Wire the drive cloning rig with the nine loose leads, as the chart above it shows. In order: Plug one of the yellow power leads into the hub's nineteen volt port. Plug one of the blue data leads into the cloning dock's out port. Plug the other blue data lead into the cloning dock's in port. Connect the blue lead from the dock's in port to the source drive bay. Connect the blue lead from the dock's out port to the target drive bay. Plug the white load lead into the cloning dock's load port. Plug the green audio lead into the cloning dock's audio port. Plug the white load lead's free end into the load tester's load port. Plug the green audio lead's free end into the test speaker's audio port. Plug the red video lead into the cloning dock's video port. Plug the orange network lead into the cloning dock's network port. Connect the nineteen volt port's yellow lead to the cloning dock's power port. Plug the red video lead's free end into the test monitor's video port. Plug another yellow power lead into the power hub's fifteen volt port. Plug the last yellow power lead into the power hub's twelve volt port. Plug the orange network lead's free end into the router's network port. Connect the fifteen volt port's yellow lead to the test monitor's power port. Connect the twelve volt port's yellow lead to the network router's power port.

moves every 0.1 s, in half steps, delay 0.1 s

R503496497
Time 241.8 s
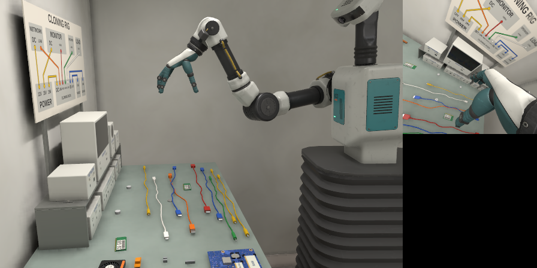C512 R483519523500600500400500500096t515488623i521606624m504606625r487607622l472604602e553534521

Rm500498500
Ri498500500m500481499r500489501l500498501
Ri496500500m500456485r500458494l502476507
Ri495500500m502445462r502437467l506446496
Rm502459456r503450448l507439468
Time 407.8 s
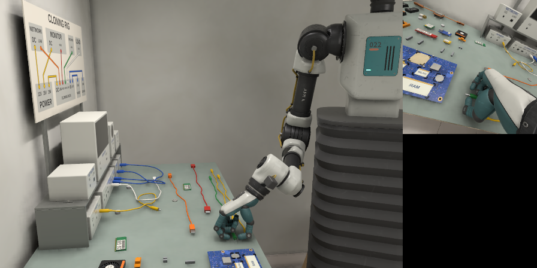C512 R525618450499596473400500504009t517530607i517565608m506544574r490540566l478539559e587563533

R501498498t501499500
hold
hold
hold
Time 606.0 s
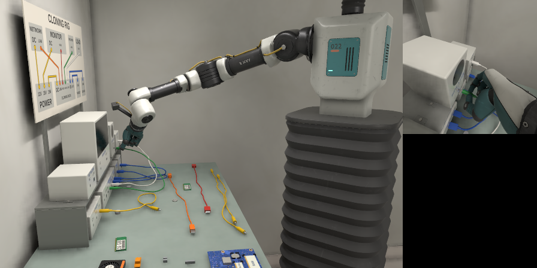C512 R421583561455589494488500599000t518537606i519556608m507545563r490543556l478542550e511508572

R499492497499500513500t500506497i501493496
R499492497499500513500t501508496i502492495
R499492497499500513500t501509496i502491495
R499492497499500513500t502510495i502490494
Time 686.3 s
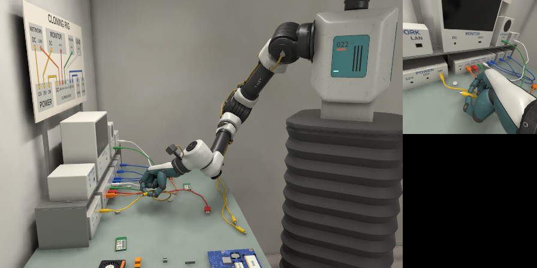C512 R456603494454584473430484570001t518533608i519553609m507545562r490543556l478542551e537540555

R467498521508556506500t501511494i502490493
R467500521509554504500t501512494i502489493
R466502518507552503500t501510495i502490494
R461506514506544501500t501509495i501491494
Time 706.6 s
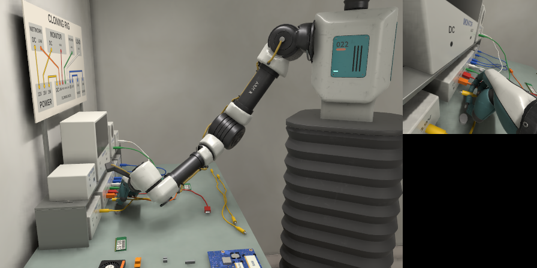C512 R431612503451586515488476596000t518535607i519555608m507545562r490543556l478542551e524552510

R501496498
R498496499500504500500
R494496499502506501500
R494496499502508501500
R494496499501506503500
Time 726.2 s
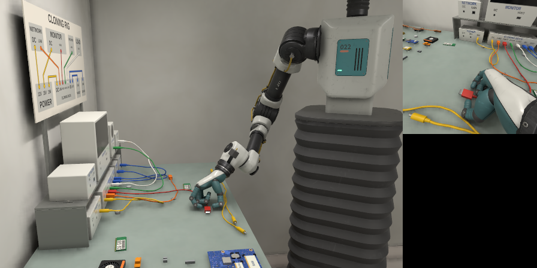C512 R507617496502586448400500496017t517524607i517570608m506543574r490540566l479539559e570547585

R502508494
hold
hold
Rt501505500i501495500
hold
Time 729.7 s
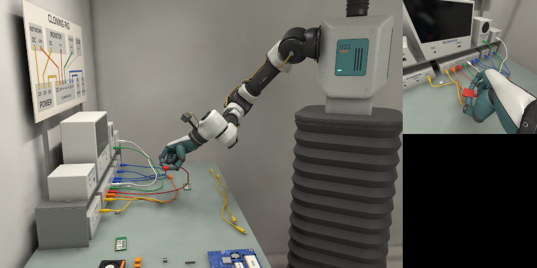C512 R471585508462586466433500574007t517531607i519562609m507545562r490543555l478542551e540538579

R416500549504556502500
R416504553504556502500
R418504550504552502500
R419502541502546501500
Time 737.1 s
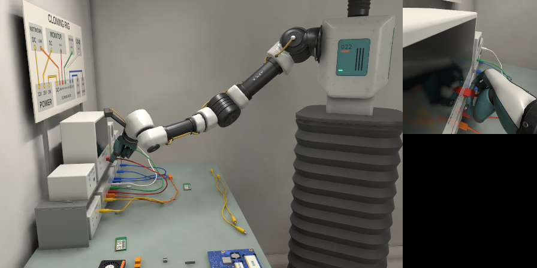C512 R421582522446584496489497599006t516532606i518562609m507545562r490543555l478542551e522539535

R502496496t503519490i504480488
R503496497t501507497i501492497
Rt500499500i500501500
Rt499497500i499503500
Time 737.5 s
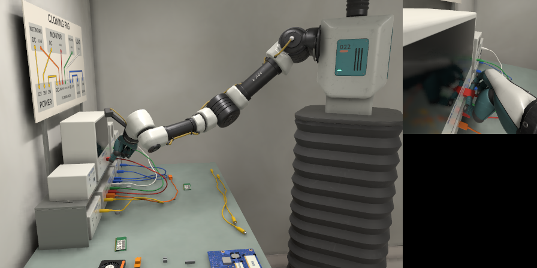C512 R421582522445584496489497599006t517532606i518562609m507545562r490543555l478542551e522539536

Rt499494500i499505499
Rt500490501i499508499m500499505r500498504l500499504
Rt500494501i499507499m500498507r500499503l500499503
Rt501498500i500503499m500499508r500498506l501498505
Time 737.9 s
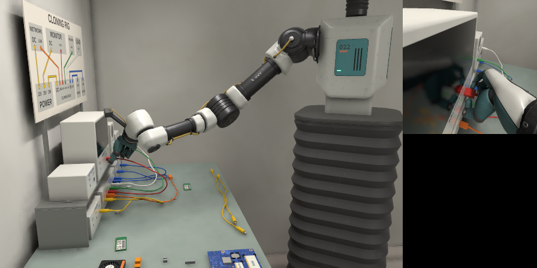C512 R421582522446584496489497599018t516524606i517570608m507544565r490542558l478541553e522539536

Rm500500506l500499502
Ri500498500m500500505
Ri500499500r500500502l500500502
Rr500500502
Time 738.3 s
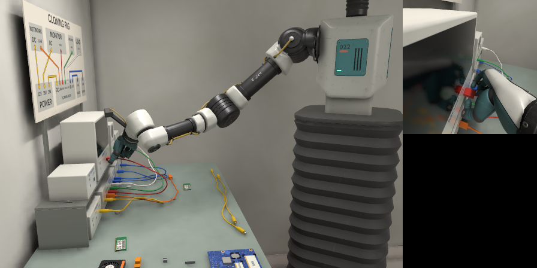C512 R421582522446584496489497599018t517524606i517570608m507543573r490541562l478540555e522539536

Rr500500502
Rr500500502l501500502
R508490501r500500502
R518480503
R533476505l500500501
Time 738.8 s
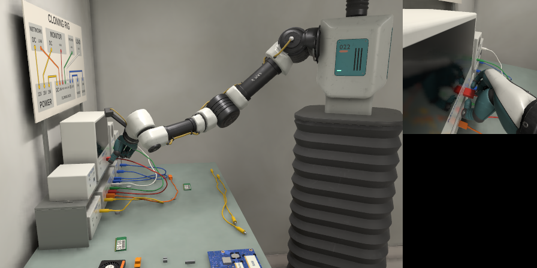C512 R422581522446584496489497599018t517524606i517570607m507543574r490541565l479540559e522539537

R549482508
R568490509499500497500
R582496511500502496500
R582500511501502494500
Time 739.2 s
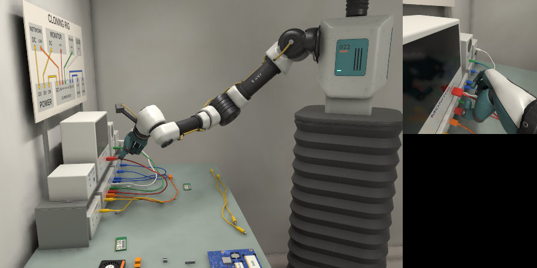C512 R432579523446584496489498599018t517524606i517570607m507543574r490541566l479539559e524539548

R569500508
R546498504
hold
R506498501
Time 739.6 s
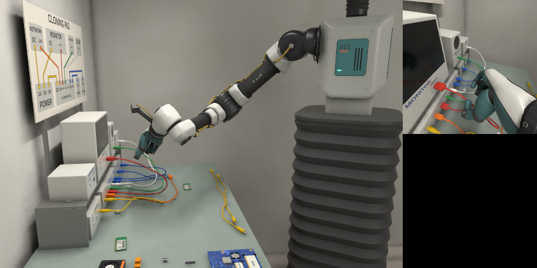C512 R444579525448585496489498599018t517524606i517570607m507543574r490541566l479539559e527538559

hold
hold
hold
hold
B499502495
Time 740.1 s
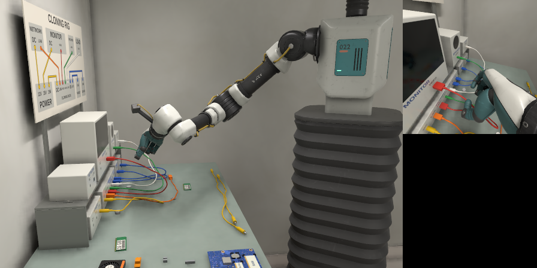C512 R444579525448585497489498599018t517524606i517570607m507543574r490541566l479539559e527538560

B496507481
B493513464
B491516455
B492515456
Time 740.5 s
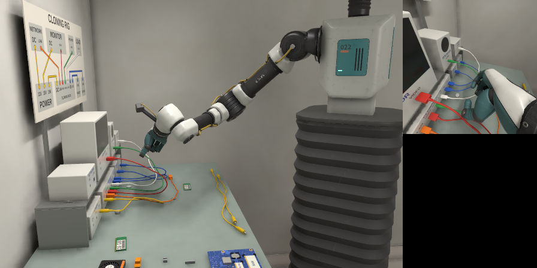C512 R448580537448585500496497600018t517524606i517570607m507543574r490541566l479539559e532538565

B494511469
hold
hold
hold
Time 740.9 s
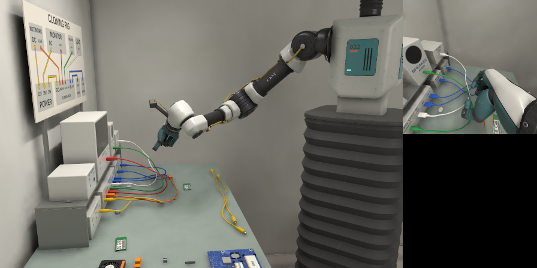C512 R456579551448585504503498600018t517524606i517570607m507543574r490541566l479539559e542538573

hold
R507494499500500500500
hold
hold
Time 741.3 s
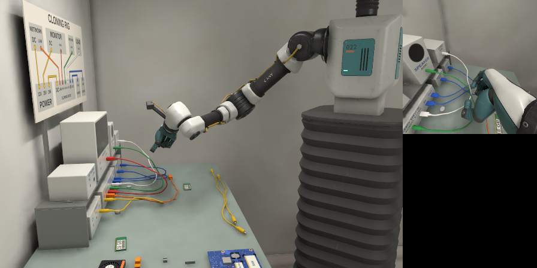C512 R455580550448585504503498600018t517524606i517570607m507543574r490541566l479539559e542538573

hold
hold
R495506502512474503500
R491514505524446504500
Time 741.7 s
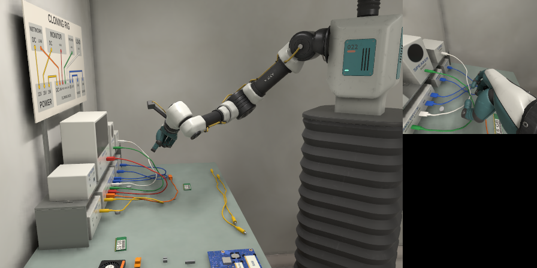C512 R455580550448585504503498600018t517524606i517570607m507543574r490541566l479539559e542538573

R494520504533428503500
R498518499537424501500
R504518491538424499500
R508520486540424498500
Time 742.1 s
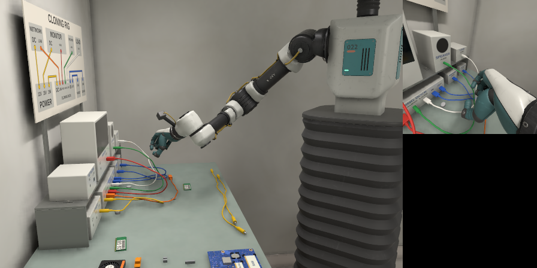C512 R454584551447585498458476588018t517524606i517570607m507543574r490541566l479539559e547536583

R512522481541424496500
R516524478544424495500
R518526477546422494500
R519524480544428493500
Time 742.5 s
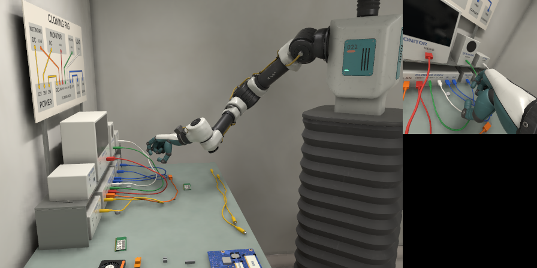C512 R456589547451587496422459547018t517524606i517570607m507543574r490541566l479539559e550530592

R514516487530452496500
R508506492513478499500
hold
hold
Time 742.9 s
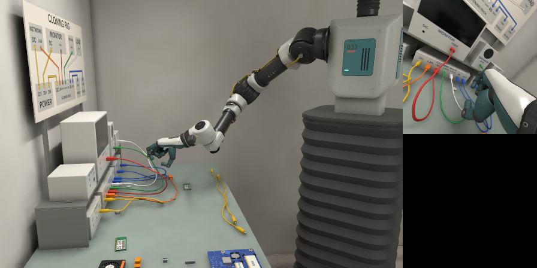C512 R458592546454589499412455516018t517524606i517570607m507543574r490541566l479539559e551526596

hold
hold
hold
R499496497
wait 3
R500496496
R499496493503496499500
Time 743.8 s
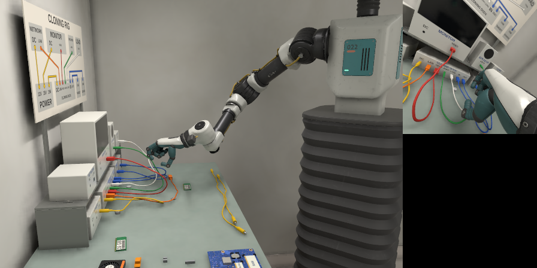C512 R458592546454589499412455516018t517524606i517570607m507543574r490541566l479539559e551525596

R497494486506490501500
R494490478510480502500
R492486468514470504500
R491486461521462502500
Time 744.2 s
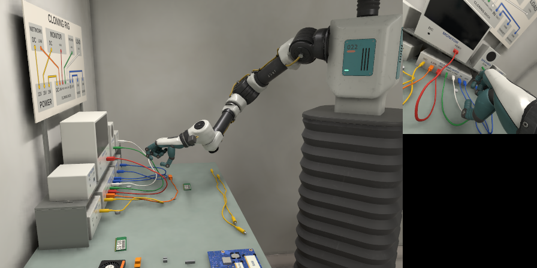C512 R457591543454589499412454509018t517524606i517570607m507543574r490541566l479539559e550525596

R491486455526454505500
R495486450531448504500
R501490448537440505500
R505494448543436506500
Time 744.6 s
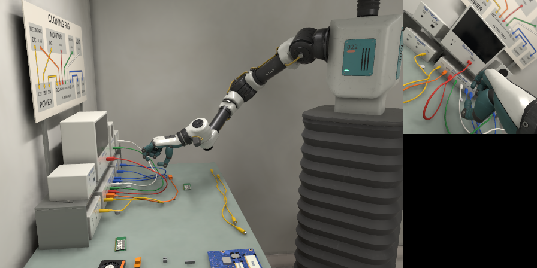C512 R456589535451587499415453475018t517524606i517570607m507543574r490541566l479539559e547522595

R512500451548430505500
R518504458552426505500
R524512469557424505500
R526518481559422504500
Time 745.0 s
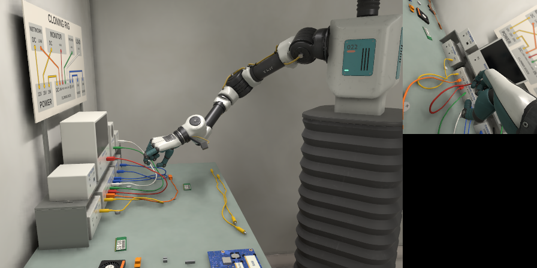C512 R457589527447585504440466428018t517524606i517570607m507543574r490541566l479539559e542517595

R529524493562422503500
R529526508565422502500
R528528525565424500500
R526524540566428498500
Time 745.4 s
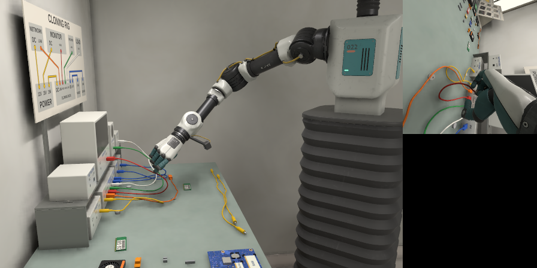C512 R462594526441580509487501401018t517524606i517570607m507543574r490541566l479539559e537510593

R524520551563432496500
R519514563561438494500
R514508569558444492500
R509500569556450491500
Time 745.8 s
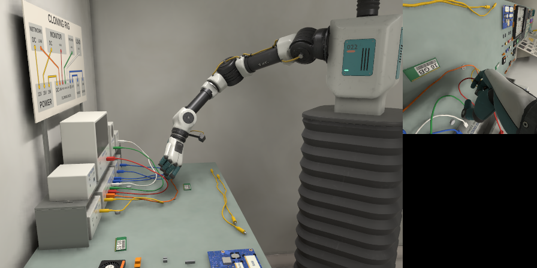C512 R466599536437576514532542415018t517524606i517570607m507543574r490541566l479539559e533505591

R506494568550456489500
R504490563543464490500
R502486557537470490500
R504486547530478491500
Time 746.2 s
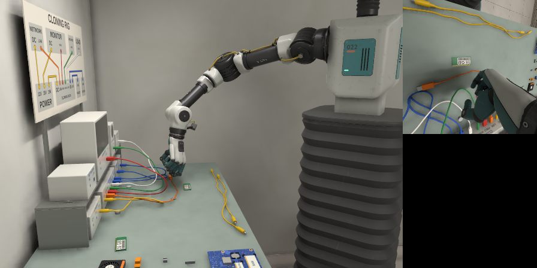C512 R467599549436574519557563447018t517524606i517570607m507543574r490541566l479539559e530500589

R502486536522484494500
R501490522514490497500
R502492510
R504494502503500499500
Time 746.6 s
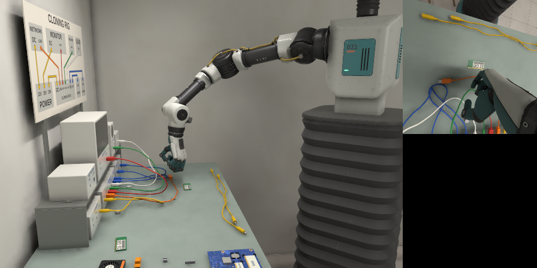C512 R467598557436573523565568466018t517524606i517570607m507543574r490541566l479539559e528497588

R504494500
hold
hold
hold
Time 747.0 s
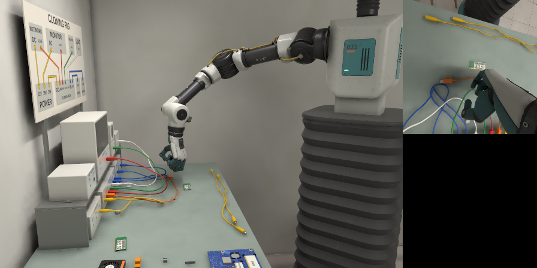C512 R467597557436573524566568467018t517524606i517570607m507543574r490541566l479539559e528497588

hold
R504494500
hold
R504494500
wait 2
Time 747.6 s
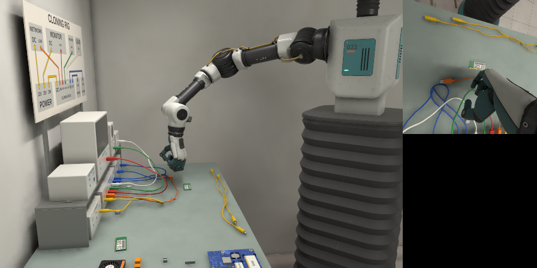C512 R467597557436573524565568466018t517524606i517570607m507543574r490541566l479539559e528496588

R525498522518480488500t500501500
R547500542534462476500t501507498i501494498m500500499r500500499l500500499
R562502557543452466500t501503500i501497500m500500501r500499500l500499500
R569502562543454462500t501509497i502492497m500500499r500500499l500500499
